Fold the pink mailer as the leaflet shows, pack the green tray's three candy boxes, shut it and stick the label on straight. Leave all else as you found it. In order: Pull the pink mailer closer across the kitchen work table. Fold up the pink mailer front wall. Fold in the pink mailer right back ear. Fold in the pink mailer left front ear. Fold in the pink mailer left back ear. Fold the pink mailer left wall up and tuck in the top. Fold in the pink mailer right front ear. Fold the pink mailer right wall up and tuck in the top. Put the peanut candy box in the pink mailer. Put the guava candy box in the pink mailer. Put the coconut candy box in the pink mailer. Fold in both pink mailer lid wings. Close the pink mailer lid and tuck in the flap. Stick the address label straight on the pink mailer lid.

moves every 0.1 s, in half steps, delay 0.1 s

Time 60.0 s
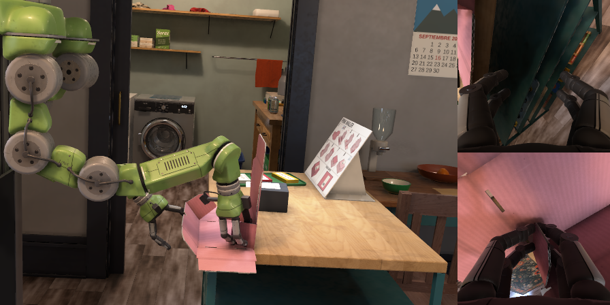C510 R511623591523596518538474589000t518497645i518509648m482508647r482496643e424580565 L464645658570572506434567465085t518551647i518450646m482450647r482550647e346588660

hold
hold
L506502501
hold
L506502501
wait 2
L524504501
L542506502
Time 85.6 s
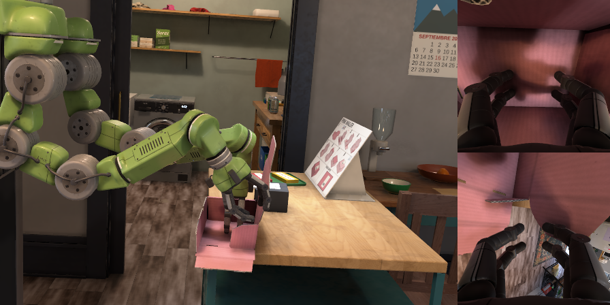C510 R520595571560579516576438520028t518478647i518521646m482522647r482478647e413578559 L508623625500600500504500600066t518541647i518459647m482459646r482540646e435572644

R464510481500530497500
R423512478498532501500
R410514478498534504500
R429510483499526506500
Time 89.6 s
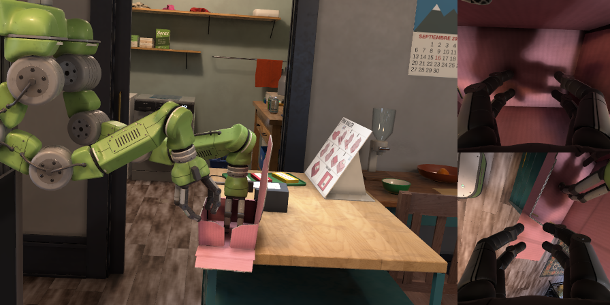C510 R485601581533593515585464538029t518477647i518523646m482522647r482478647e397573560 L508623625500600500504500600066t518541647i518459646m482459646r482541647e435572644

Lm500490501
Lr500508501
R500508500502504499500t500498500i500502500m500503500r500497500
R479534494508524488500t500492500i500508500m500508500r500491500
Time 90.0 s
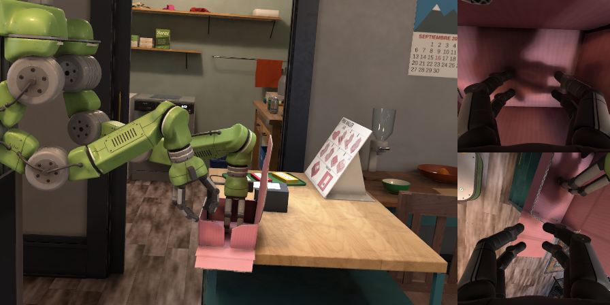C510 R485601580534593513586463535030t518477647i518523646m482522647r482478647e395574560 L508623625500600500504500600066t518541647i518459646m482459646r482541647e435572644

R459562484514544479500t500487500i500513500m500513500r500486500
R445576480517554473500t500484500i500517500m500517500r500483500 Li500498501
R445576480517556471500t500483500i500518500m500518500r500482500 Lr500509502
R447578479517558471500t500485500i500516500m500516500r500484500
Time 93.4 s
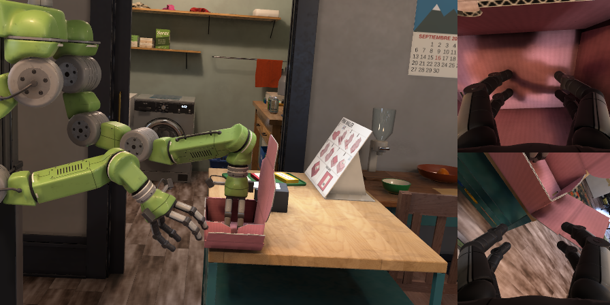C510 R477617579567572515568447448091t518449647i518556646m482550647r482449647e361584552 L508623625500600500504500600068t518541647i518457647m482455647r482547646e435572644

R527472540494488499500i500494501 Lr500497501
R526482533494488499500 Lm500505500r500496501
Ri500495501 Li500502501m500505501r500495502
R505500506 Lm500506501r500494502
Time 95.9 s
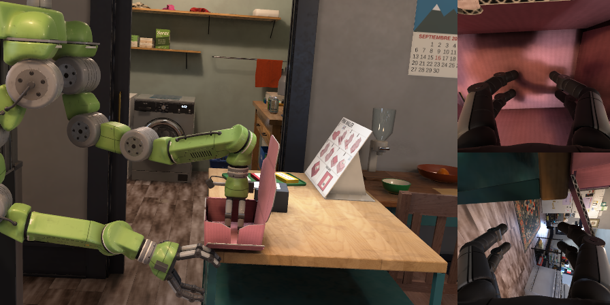C510 R492639566594535499535407493080t518449647i518546648m482550647r482449647e361597554 L508624625500600500504500600049t518533646i518467645m482460645r482547645e435572644

R507472518507500502500i500510498 Li500493502m500500502
R508470519509500505500i500514498 Lr500493501
R506472521511500507500i500517498
R506470523511500507500i500519497 Lt500503500
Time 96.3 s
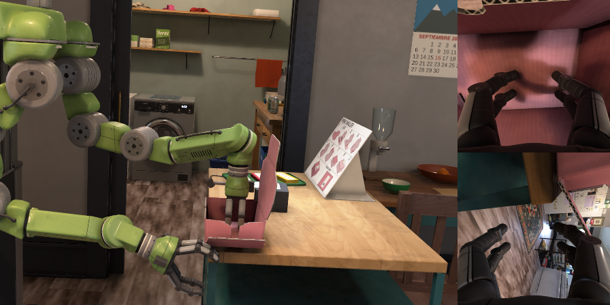C510 R491636568593537501537408487075t518449647i518540648m482550647r482449647e360595553 L508623624500600499504501600053t518537646i518469644m482462644r482546646e435571644

R505470525510500510500i500520497
R505470525510498510500i500522496 Lm500497503
R506468523510498510500i500522496 Lt500501500i500487503m500495503
R508470522506498508500i500522495 Li500485503m500494504
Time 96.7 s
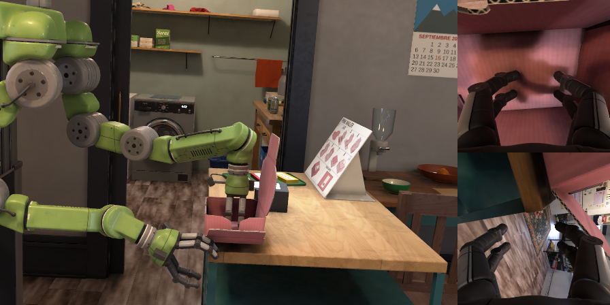C510 R489633571590543506543413478079t518449647i518544648m482550647r482449647e360592553 L508622624500600496505504600054t518540646i518470643m482464643r482544646e435571645

R511474517i500522495 Li500482504m500493505r500496500
R513480513497500500500i500521495 Li500480505m500492506r500497500
Ri500520495 Li500477505m500491507r500499500
Li500475505m500490507r500501500
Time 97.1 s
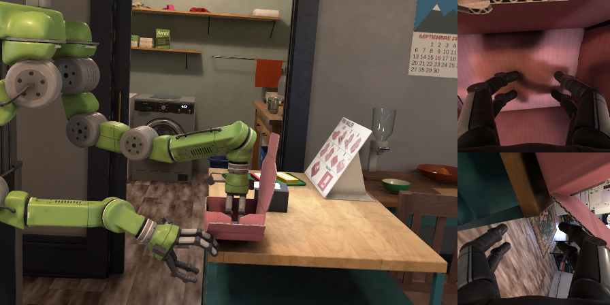C510 R488632572588547508547416473084t518449647i518549647m482550647r482449647e360591553 L508622624500600495505505600055t518541646i518470643m482463642r482540646e435571645

Li500473504m500489507
R518486503488498494500t500505500i500501499m500496500r500504500 Li500472503
R522496492479498486500t500511500i500491500m500490500r500510500 Li500470503m500489506
R523508487473500483500t500511500i500489500m500489500r500511500 Li500470502
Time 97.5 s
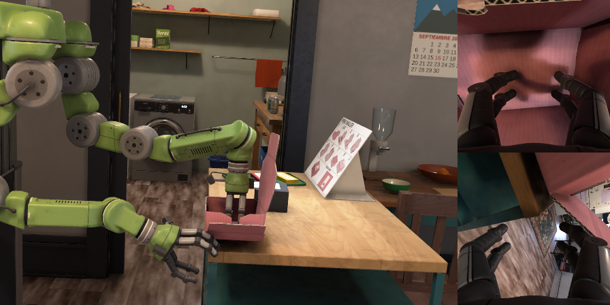C510 R489632572588546508546416473082t518451647i518549647m482550647r482450647e360591553 L509621625501600494506506600058t518541646i518467645m482461645r482540646e435571646

R523514487471500483500t500508500i500492500m500488500r500512500 Li500471501
R521516488473498486500i500495500m500488500r500512500 Li500475499m500490503
R516522487478498492500t500508500i500495500m500488500r500512500 Li500497499
R507532487483500498500t500512500m500488500r500512500 Li500515500m500488502
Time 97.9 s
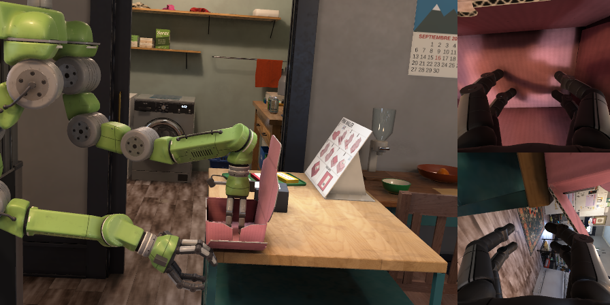C510 R491636568593536502535408486048t518462647i518526647m482536647r482464647e360595553 L509623625500600497504503600086t518542646i518439647m482461648r482541646e435572645

R497540487488502502500t500513500m500494500r500506500 Li500519500
R477532490t500506500m500494500r500506500 Lt500500501r500501502
R447518494t500502499i500498499m500497499r500503499 Li500507499m500489501r500502502
R432498499499500506500t500505498i500492498m500491498r500509498 Lm500488501
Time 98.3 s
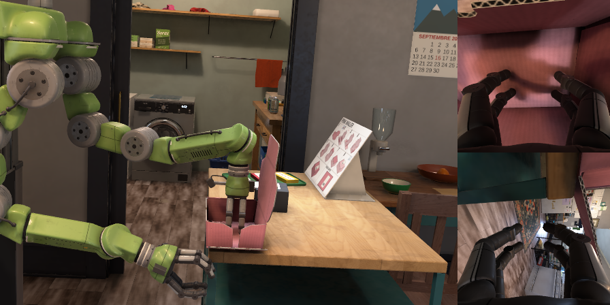C510 R490642566594534499534406493032t518475647i518523647m482525647r482474647e359597553 L509623625501600498504502600069t518541646i518456647m482460648r482540646e435572645

R444470501501500514500t500503499i500498499m500497499r500503499
R468448505503500526500t500505499i500495499m500494499r500506499e470456491 Li500501500m500488500
R489432509506498533500t500499501i500504501m500503501r500497501 Lt500501500r500503501
R500424513509496539500r500497501e513486516
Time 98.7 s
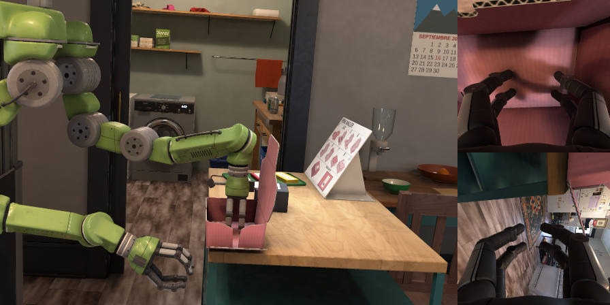C510 R477637565590543499543410492024t518479646i518519645m482519646r482480646e349590550 L509623625501600499504501600066t518541647i518458646m482460647r482540646e435572644

R503418516510494544500 Lr500503502
R505414516508492545500 Lm500487501
R520420512501484543500 Lr500503502
R536430507493472542500
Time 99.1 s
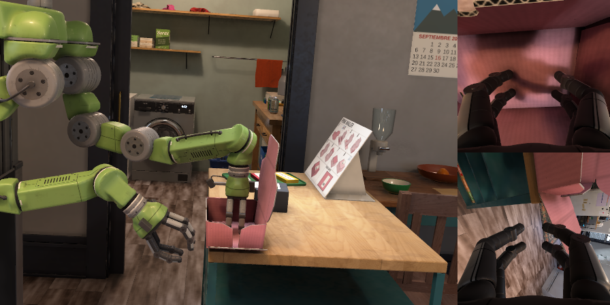C510 R476620568574567506568427490028t518478647i518522646m482522647r482478646e355587554 L509624625501600500504500600066t518541647i518459646m482460646r482540646e435571644

R554440500485460538500
R566446496478452536500 Li500501501m500486501r500504502
R570454497476446534500
R567462500478444530500
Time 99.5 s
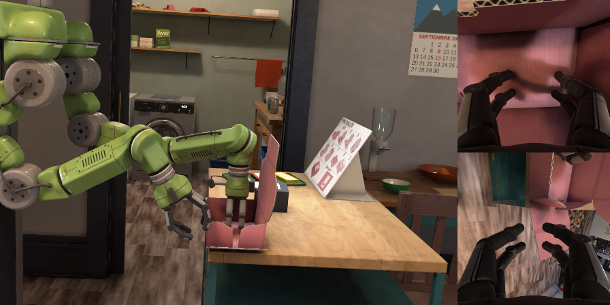C510 R484607570550586514584448517029t518477647i518522646m482522647r482478647e383585558 L509624625501600500504500600066t518541647i518459646m482460646r482540646e435572644

R561480502479440519500
R553496506483436511500
R552508510485436507500 Lm500485501r500505502
R553510511487436506500
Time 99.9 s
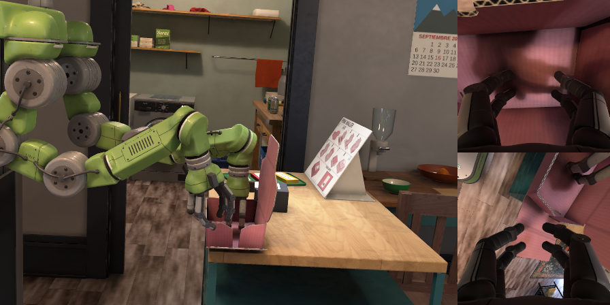C510 R496602570529594518574466559029t518477647i518522646m482522647r482478647e409576559 L509624625501600499504500600066t518541647i518459646m482460646r482540646e435571644

R553510511487436503500
R553510511487434503500 Li500501502r500505503
R553510511487434503500
R547508511488442504500 Lm500485501r500506503
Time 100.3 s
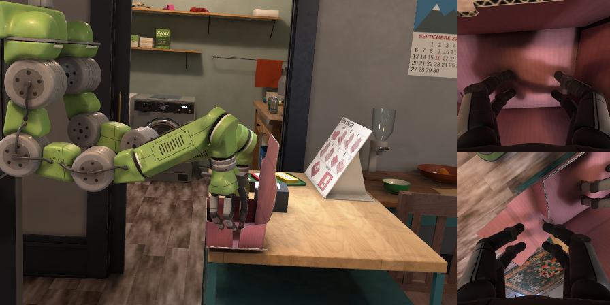C510 R506604572516597519538476589029t518477647i518522646m482522647r482478647e425572559 L509624625501600499504500600067t518541647i518459646m482460647r482540646e435571644

R531504506491466502500
R513502503497488500500 Li500501501r500506502
Lm500488500
Lm500489500
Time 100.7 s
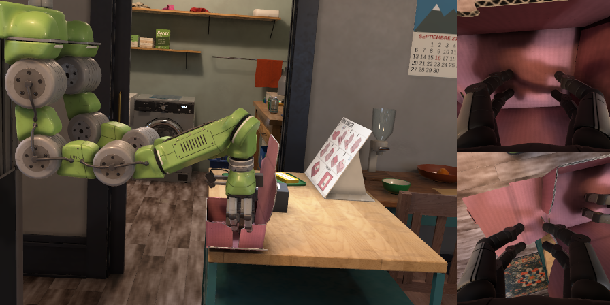C510 R512605574509598517512482598029t518477647i518522646m482522647r482478647e434568560 L509623625500600500504500600067t518541647i518459647m482457647r482540647e435571644

R504508499e500514500 Le497512500
R508532501500500497500 Lm500492500r500506502
R512554506499498496500 Li500500501m500493500
R511554517499498496500 Lm500494500
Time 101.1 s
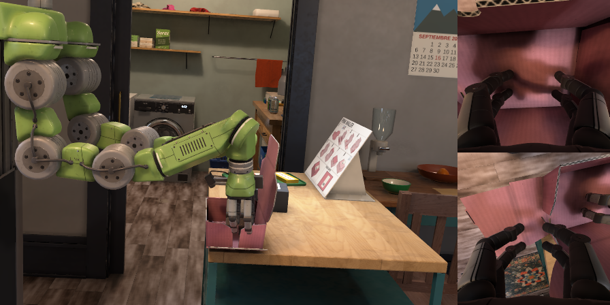C510 R512607574510598518512481597029t518477647i518522646m482522647r482478647e434571560 L509623625500600500504500600066t518541647i518460647m482454647r482541647e435571644

R510542531499498496500 Lm500495501
R505528547501500494500 Lm500496501
R508522563501500494500 Li500499501m500497501
R514520566503500495500m500503501
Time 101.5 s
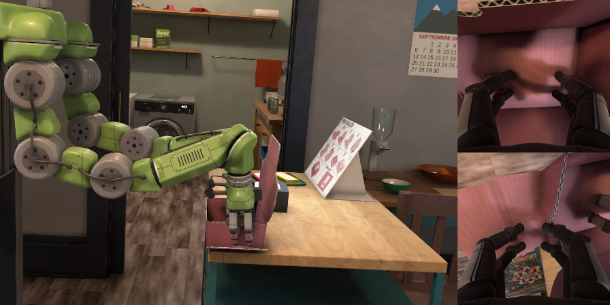C510 R513615579514597518510481598029t518477647i518522646m482520646r482478647e432577562 L509623624501600500504500600065t518541647i518460647m482455647r482542647e436571644

R518512560507500492500 Li500498501m500498501
R519508546508500494500
R519504533m500503500 Li500498501m500500501
R522504524
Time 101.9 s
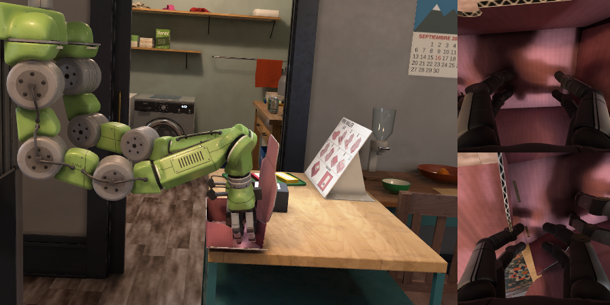C510 R516618591518596521509477597029t518477647i518523646m482522647r482478647e432579566 L509623624501600500504500600065t518541647i518460646m482455647r482542647e435571644

R522504518 Li500497501m500501500r500504501
R518502509502500499500 Lm500502500
R509500498500500500500 Lm500503500
R492496471497502505500m500506502 Lt500499500i500496501
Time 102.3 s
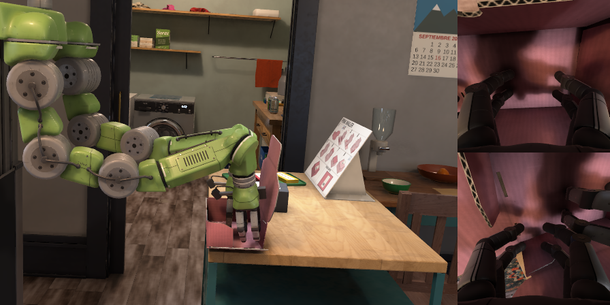C510 R519618595518596523508476597029t518477647i518523646m482519645r482478647e435578567 L509624624501600500503500600065t518541647i518461646m482455646r482542646e436571644

R476490445492502509500 Lm500504501r500503502
R476488426490498510500 Li500495502
R486488422490494513500 Lm500506501
R483492429490486516500
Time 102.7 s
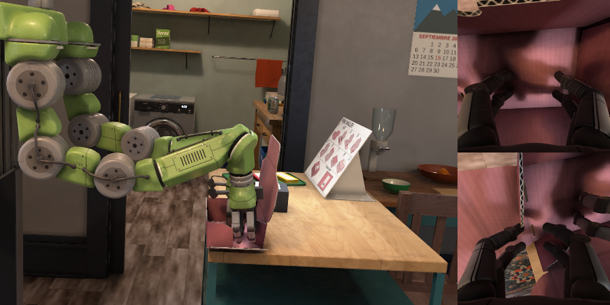C510 R515616585514597519508480598029t518477647i518523646m482525647r482478647e433577564 L509624624500600500504500600065t518541647i518460646m482455646r482542646e436571644

R476494448491482515500m500498499 Lm500507501r500503503
R463498483494480512500 Li500494502m500508501r500502503
R457504517499478511500
R467508548502480509500i500504501m500499500 Lm500509501
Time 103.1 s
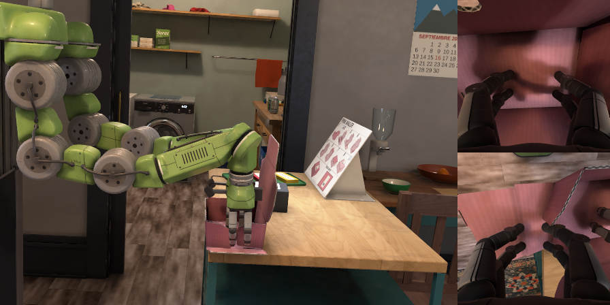C510 R510614574503599515499485599026t518477647i518519646m482524647r482478647e434573561 L509623624500600500504500600064t518541647i518461646m482456647r482542646e435571644

R483508562505484503500 Li500493501m500509500
R490508567507484502500 Li500492501r500501502
R488508561508482501500 Lm500510500
R485506545507486502500 Li500492501m500510500r500501502
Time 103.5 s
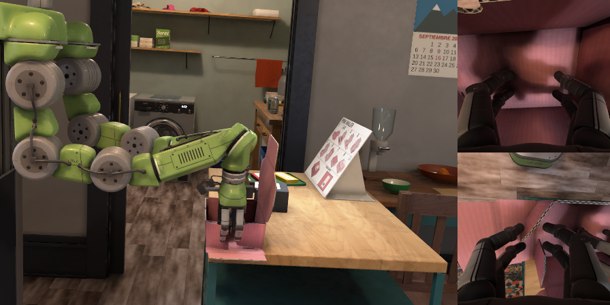C510 R503615585498598518486482597029t518477647i518523646m482523646r482478647e431573564 L509623624500600500504500600064t518541647i518461647m482457647r482542647e435571644

R485506533507490502500
R480506524 Li500491501m500511500r500500502
R474508519503498503500i500498500m500498500r500502500
R480508511t500508498i500493498m500493498r500507498 Lm500510500
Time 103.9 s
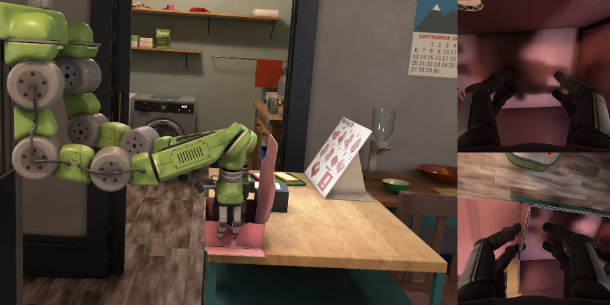C510 R500615592497598522478478595033t518473647i518523646m482523646r482477647e430573566 L509623624500600500505500600065t518541647i518460646m482458646r482542647e435571644

R493500503500506503500t500511496i500488496m500488496r500512496
R507466497498522501500t500511497e502486499 Lr500500502
R514434489498540501500i500495499m500495499r500507498e503468497 Lm500505500e498514501
R508436478502556499500t500505499i500501501m500501501r500500501 Li500496501
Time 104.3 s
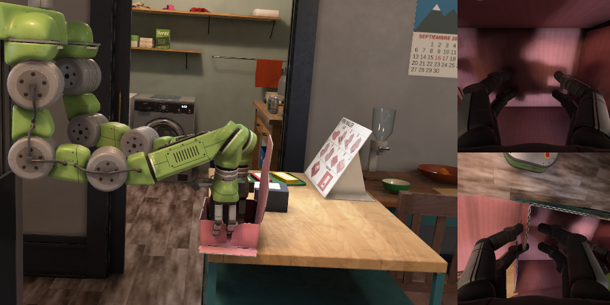C510 R498613593497598522482478596018t518479646i518513643m482513643r482486644e428573566 L509624624500600500505500600068t518541647i518457646m482462646r482542646e435571644

R496464470506566498500t500494502i500511503m500511503r500489503 Lm500504501
R488484463510570497500t500493502m500510503r500490503 Li500497502m500503501r500499503
R484492461512572496500i500508502 Lr500499502
R483496463512574496500m500503501e436524485 Li500498502m500502501
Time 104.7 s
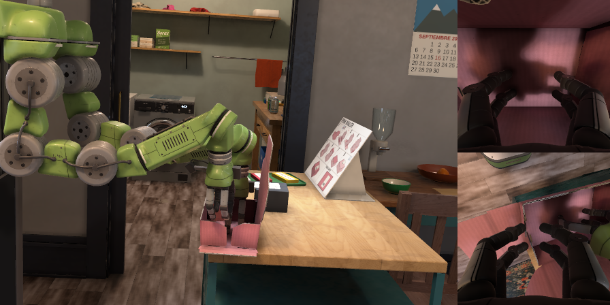C510 R498603587510597524526474593025t518479646i518519645m482519646r482480646e421570563 L508624625500600500505500600068t518541647i518456646m482462646r482542646e435571644

R483496463512574496500
R481496464512572496500 Li500499502m500501501
R484496467510564497500
R492500481506540498500 Li500500501m500500501
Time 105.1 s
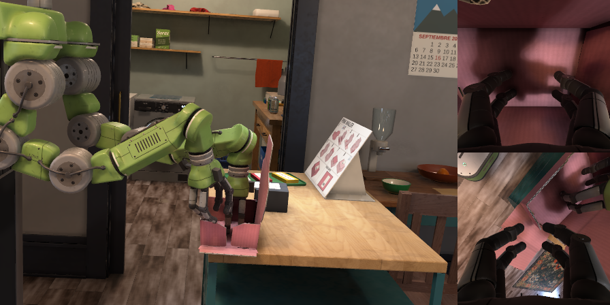C510 R493601579527594523568465564029t518477646i518522646m482522647r482478647e408575560 L509623625500600500505500600068t518541647i518456647m482462647r482541646e436571644

hold
Li500501501m500499500
Lm500498500
Li500502501
